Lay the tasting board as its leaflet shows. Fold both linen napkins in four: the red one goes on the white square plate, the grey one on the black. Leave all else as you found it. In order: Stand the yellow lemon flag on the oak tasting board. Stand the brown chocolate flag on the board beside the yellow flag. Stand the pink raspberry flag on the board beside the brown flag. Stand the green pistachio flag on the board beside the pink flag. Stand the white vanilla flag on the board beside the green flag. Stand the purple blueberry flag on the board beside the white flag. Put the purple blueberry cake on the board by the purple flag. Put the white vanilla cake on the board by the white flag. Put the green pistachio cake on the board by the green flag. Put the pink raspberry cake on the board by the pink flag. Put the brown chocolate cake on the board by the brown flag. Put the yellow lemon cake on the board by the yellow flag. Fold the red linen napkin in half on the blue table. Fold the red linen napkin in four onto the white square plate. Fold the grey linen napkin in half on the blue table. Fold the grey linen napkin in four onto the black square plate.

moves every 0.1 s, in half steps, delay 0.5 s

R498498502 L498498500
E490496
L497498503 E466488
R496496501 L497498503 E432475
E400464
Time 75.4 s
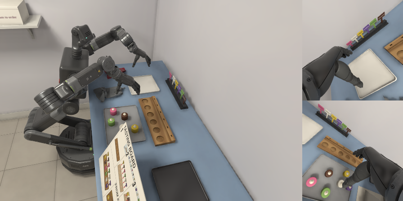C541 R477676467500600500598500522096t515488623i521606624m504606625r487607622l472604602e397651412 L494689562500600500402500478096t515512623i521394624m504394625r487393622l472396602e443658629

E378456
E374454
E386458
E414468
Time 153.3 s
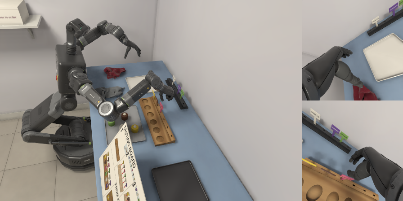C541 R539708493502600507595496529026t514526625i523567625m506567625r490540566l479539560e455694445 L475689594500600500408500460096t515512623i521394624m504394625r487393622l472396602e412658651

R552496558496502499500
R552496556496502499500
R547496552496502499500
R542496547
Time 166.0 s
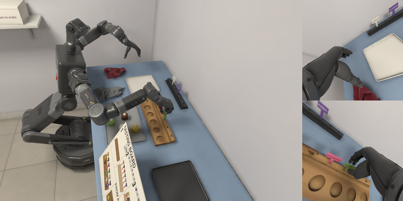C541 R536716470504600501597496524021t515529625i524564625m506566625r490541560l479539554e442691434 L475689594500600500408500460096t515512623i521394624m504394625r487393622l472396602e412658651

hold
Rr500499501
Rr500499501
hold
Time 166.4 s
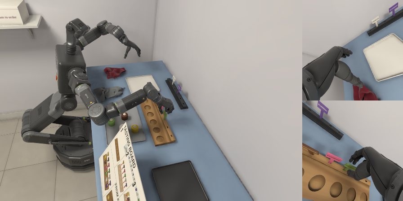C541 R536716470504600501597496524026t515526625i524567625m506567626r490541563l479539558e442691434 L475689594500600500408500460096t515512623i521394624m504394625r487393622l472396602e412658651

R498492502r500500501
R498478502
R498464500
R498456500
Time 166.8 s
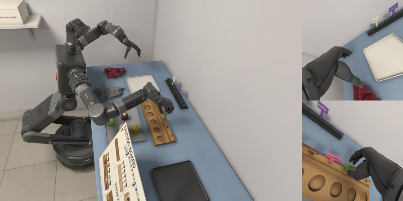C541 R536716470504600501597496524026t515526625i524567625m506567626r490541565l479539559e442691434 L475689594500600500408500460096t515512623i521394624m504394625r487393622l472396602e412658651

R499460504
R501474522
R505488538
R509496553
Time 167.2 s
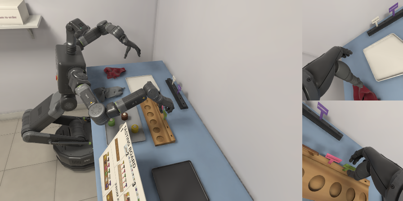C541 R536714471504600501597496524026t515526625i524567625m506567626r490540566l479539559e443691434 L475689594500600500408500460096t515512623i521394624m504394625r487393622l472396602e412658651

R510498559
R513496567
R513496569
R514496575500500502500e540502541
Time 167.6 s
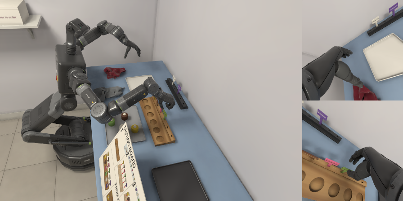C541 R537707473504600501597496524026t515526625i524567625m506567626r490540566l479539559e446691436 L475689594500600500408500460096t515512623i521394624m504394625r487393622l472396602e412658651

R514496579
R515496583
R515498587500498500500
R518498588
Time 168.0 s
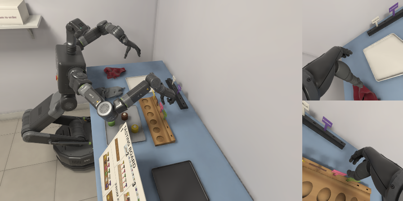C541 R540707485504600501597496524026t515526625i524567625m506567626r490540566l479539559e452693442 L475689595500600500408500460096t515512623i521394624m504394625r487393622l472396602e412658651

R518496590
R518496590498500500500
R518496592498500502500
R518496590
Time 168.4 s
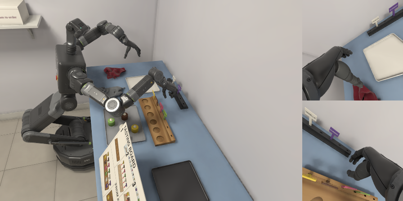C541 R543707502503600501597497524026t515526625i524567625m506567626r490540566l479539559e461694451 L475689594500600500408500460096t515512623i521394624m504394625r487393622l472396602e412658651

R516496593
R516496589
R515496587500500500500
R517496585e516480577
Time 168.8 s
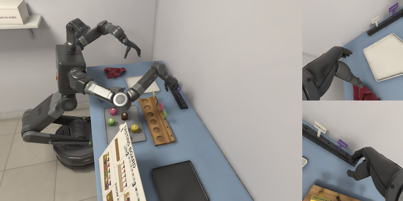C541 R548707520502600500597498525026t515526625i524567625m506567626r490540566l479539559e469694465 L475689594500600500408500460096t515512623i521394624m504394625r487393622l472396602e412658651

R517496581
R514496575500498500500
R512496573
R510496565
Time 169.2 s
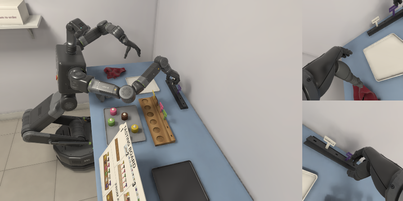C541 R552707539501600500597499525026t515526625i524567625m506567626r490540566l479539559e475692481 L475689595500600500408500460096t515512623i521394624m504394625r487393622l472396602e412658651

R510496559
R509496551
R506498544500500500500
R503496526
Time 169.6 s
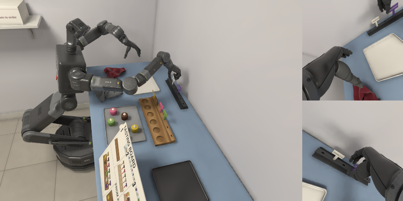C541 R556707555500600500597500526026t515526625i524567625m506567626r490540566l479539559e478688497 L475689595500600500408500460096t515512623i521394624m504394625r487393622l472396602e412658651

R499498508
hold
hold
hold
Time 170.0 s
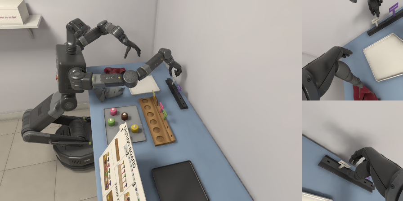C541 R558707567500600500597500526026t515526625i524567625m506567626r490540566l479539559e478685510 L475689595500600500408500460096t515512623i521394624m504394625r487393622l472396602e412658651

hold
R496506501
R496518501
R498528500
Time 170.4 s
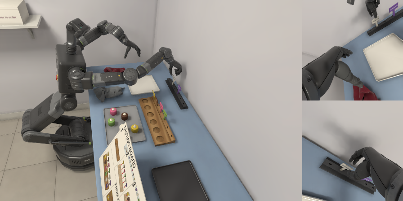C541 R559707569500600500597500526026t515526625i524567625m506567626r490540566l479539559e477683515 L475689595500600500408500460096t515512623i521394624m504394625r487393622l472396602e412658651

R498530500
R498528500
R496524501
R498512498
hold
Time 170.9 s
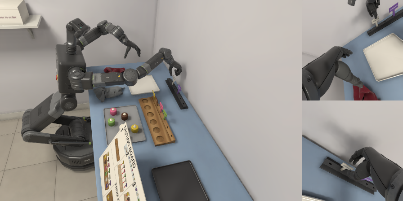C541 R558709569500600500597500526026t515526625i524567625m506567626r490540566l479539559e477685514 L475689595500600500408500460096t515512623i521394624m504394625r487393622l472396602e412658651

hold
R496496501t500504500i500497500m500497500
Rt500506500i500495500m500495500
Rt500506500i500495500m500495500
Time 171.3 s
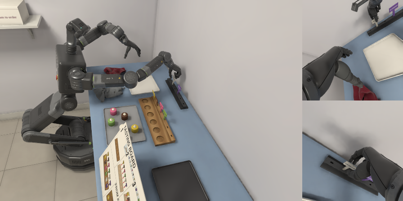C541 R559715569500600500597500526026t515526625i524567625m506567626r490540566l479539559e478688513 L475689595500600500408500460096t515512623i521394624m504394625r487393622l472396602e412658651

Rt500506500i500495500m500494500
Rt500505500i500495500m501495500
Rt500505500i500495500m501494500
Rt500505500i500494500m500494500
